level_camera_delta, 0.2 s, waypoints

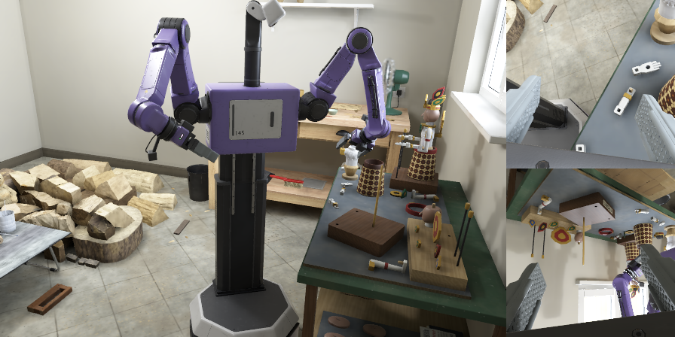R -126 370 1134, 76 60 27, -43 14 89, 94. L 429 508 1668, -32 66 68, 92 37 8, 94. Base. Camera 750, 1 34 94, 100 -3 0

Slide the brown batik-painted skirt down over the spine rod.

R499500498501500500500 L600510530485503466500 B501500500
